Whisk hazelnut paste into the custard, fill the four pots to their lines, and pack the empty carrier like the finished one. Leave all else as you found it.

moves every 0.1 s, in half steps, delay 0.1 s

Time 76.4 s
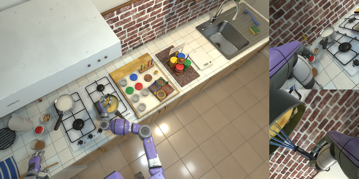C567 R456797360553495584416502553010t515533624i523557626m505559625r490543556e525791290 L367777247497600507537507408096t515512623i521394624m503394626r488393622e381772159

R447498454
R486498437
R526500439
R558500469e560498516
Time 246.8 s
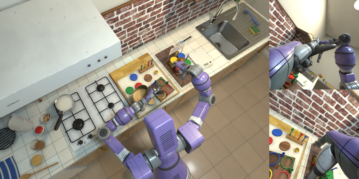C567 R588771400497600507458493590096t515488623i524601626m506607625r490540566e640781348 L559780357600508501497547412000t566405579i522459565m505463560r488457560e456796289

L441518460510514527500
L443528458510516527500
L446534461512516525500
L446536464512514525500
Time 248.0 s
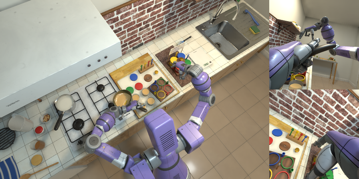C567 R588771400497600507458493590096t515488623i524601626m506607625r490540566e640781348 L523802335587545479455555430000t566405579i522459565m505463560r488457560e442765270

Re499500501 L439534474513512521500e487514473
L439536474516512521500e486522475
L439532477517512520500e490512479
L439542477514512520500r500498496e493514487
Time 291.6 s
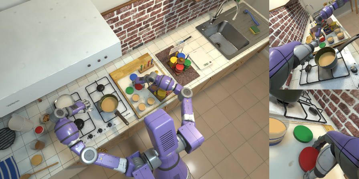C567 R518843404499600500403499526071t515504624i524589625m507590625r490540566e605793360 L420778326508600505433509426000t565405580i523420605m505416611r487421606e440750254

Rt500511500i499496500m500498499r500500499
Rt502530497i498487500m499490498r500500497
Rt504547490i498479498m499482496
Rt504549489i498475498m499479496r500500497
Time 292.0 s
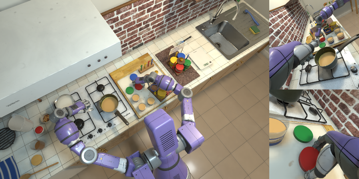C567 R518843404499600500403499526068t515506624i524589625m506588625r490540564e605793360 L420778326508600505433509426000t565405580i523420605m505416611r487421606e440750254

Rt504549487i498472497m500476495r500500497
hold
Rr500500497
Rr500500497
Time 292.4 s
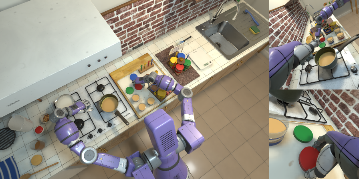C567 R518843404500600500403500526066t515507624i524589625m506588625r490540561e605793360 L420778326508600505433509426000t565405580i523420605m505416611r487421606e440750254

hold
Rt505548487m500477495r500501497
Rt504545489i498474497m500479496
Rt504542491i498476498m500480497
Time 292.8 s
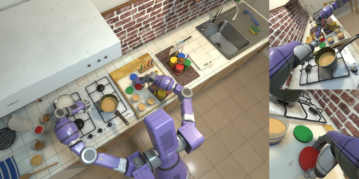C567 R518843404500600500403500526066t515507624i524589625m506588625r490541557e605793360 L420778326508600505433509426000t565405580i523420605m505416611r487421606e440750254

R499492499t504539492i498477498m500481497r500501499
R499468499t504538492m500482497r500502499
R501438493500502500500t503538493i498478498
R504416479t503540492i497477498m500481497
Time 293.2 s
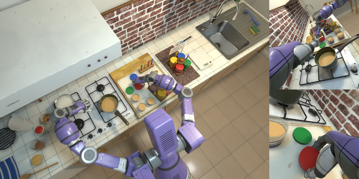C567 R518839404499600500404500526067t516507624i524589625m506588625r490543556e605792360 L420778326508600505433509426000t565405580i523420605m505416611r487421606e440750254

R506416453t503544490i497475497m500479496
R509434425
R511462402t503545489i498474497e547476492
R513486392
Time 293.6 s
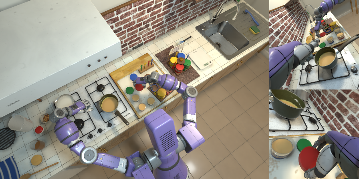C567 R520824392500600500404499527066t515507624i523589625m506588625r490543556e611786360 L420778326508600505433509426000t565405580i523420605m505416611r487421606e440750254

R513496390t503544490
R511500388
R511498388
R511500388
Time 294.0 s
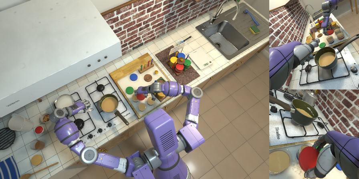C567 R522822369499600501404499527066t515507624i524589625m506588625r490543556e619784358 L420778326508600505433509426000t565405580i523420605m505416611r487421606e440750254

R511508402e507496496
R508524432t503543490i498475497m500480496
R505530466
R501522487
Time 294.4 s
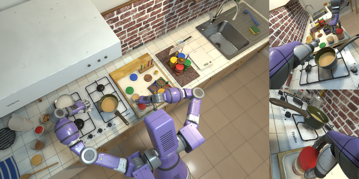C567 R524825351500600500404499527066t515507624i524589625m506588625r490543556e622784357 L420778326508600505433509426000t565405580i523420605m505416611r487421606e440750254

R500508497499500499500
hold
R500500500
R501498501501498504500t503548488i498473497m500478495
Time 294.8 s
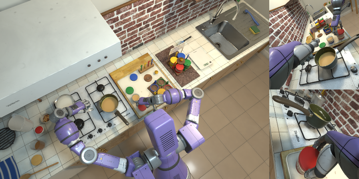C567 R524827350500600500404500527066t515507624i524589625m506588625r490543556e622785357 L420778326508600505433509426000t565405580i523420605m505416611r487421606e440750254

R507500504504498513500t504549487i498472497m500477495
R513502504506498520500
R514502503506500523500
R510504498506500520500
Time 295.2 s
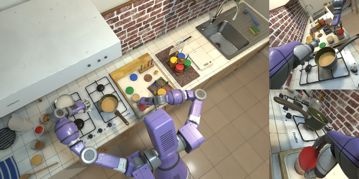C567 R526827351490599503404490526066t515507624i524589625m506588625r490543556e627786355 L420778326508600505433509426000t565405580i523420605m505416611r487421606e440750254

R503506500503500511500
R499506501
R494504503
R493502502500500497500
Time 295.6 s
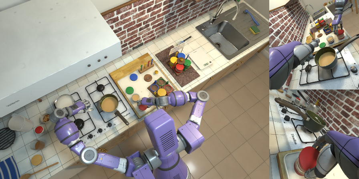C567 R526828351483598504405483526066t515507624i524589625m506588625r490543556e632788352 L420778326508600505433509426000t565405580i523420605m505416611r487421606e440750254

R492502503499500496500
R492502503497500492500
R493504502497500486500
R493506502496500482500
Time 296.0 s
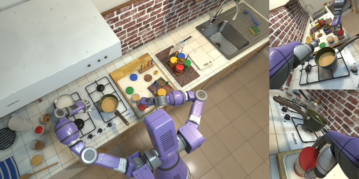C567 R525829352488599503404487526066t515507624i524588625m506587625r490543556e629788353 L420778326508600505433509426000t565405580i523420605m505416611r487421606e440750254

R493508502496500482500
R496508501496500485500
R497504500
hold
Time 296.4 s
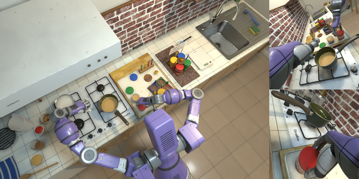C567 R524830352500600500403500526066t515507624i524588625m506587625r490543556e623787356 L420778326508600505433509426000t565405580i523420605m505416611r487421606e440750254

hold
R501502499501502504500
R504506496504502510500
R504508496504500515500
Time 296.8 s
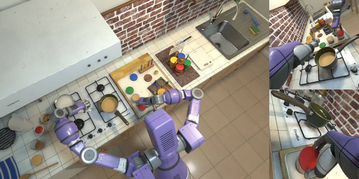C567 R524830352498600501404498527066t515507624i524588625m506588625r490543556e622787356 L420778326508600505433509426000t565405580i523420605m505416611r487421606e440750254

R506512497503500517500
R504516499503500511500
R501520499500500503500
R497522500496500490500
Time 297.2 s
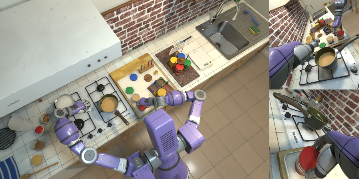C567 R524831351489599504404488526066t513507624i524589625m506588625r490543556e628789354 L420778326508600505433509426000t565405580i523420605m505416611r487421606e440750254

R494522500493500479500t507549487i497471496
R493522502493500470500e448488522
R494520500493500470500e449486521
R499518499496500487500t505549487i498474497
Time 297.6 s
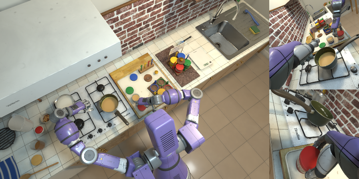C567 R523832352503600500404503527066t514506624i524587625m506587624r490543556e621787357 L420778326508600505433509426000t565405580i523420605m505416611r487421606e440750254

R506518497500500506500
R507516498502500510500
R504514499500500506500
hold
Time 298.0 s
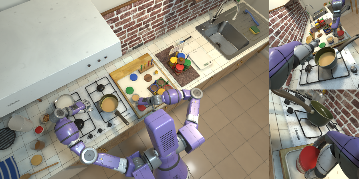C567 R524832352500600501404500527066t514506624i525587625m506586624r490543556e621787357 L420778326508600505433509426000t565405580i523420605m505416611r487421606e440750254

hold
hold
R501508499500500500500t503526498i498487500m500488499
R500500500t501500500i500499500m500499500
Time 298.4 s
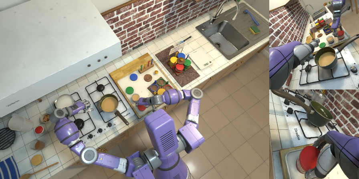C567 R524832351500600500404500527066t513506624i525587625m506587624r490543556e621787357 L420778326508600505433509426000t565405580i523420605m505416611r487421606e440750254

R500500500t500499500i500501500m500501500
Rt500499500i500501500m500501500
Rt500499500i500502500m500502500
Rt500499500i500503500m500502500
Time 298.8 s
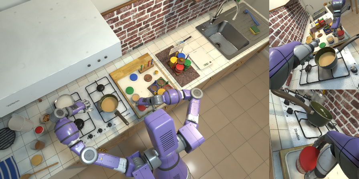C567 R524832351500600500404500527071t514503624i525589625m506588625r490543556e621787357 L420778326508600505433509426000t565405580i523420605m505416611r487421606e440750254

Rt501492499i500508500m500509500r500498504
Rt501490499i499512500m500513500r500499505
Rt501492500i499508500m500510500r500499505
Rt501498501i499502500m500503500r500499506
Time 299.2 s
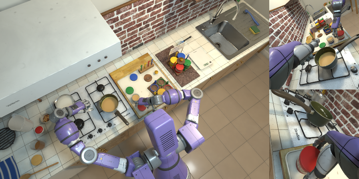C567 R524832351500600500404500527089t514495623i525600625m506599625r490542559e622787357 L420778326508600505433509426000t565405580i523420605m505416611r487421606e440750254

Ri499497500m500498500
R500498500r500499504
R500486500
R500468500
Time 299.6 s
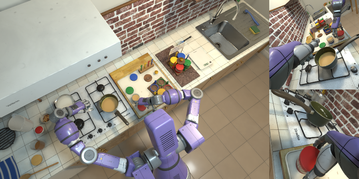C567 R524831351500600500404500527089t515495625i524598625m506599625r490541565e622787357 L420778326508600505433509426000t565405580i523420605m505416611r487421606e440750254

R510456496498500493500r500500501
R523456494496500487500
R535474490496500482500
R542494488494500477500
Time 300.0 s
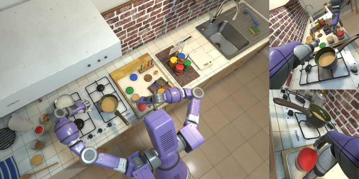C567 R527823350506600499404506527089t515495625i523598625m506599625r490540566e621783357 L420778326508600505433509426000t565405580i523420605m505416611r487421606e440750254

R539504488494500477500
R532506490494500483500
R520504494496500490500
hold
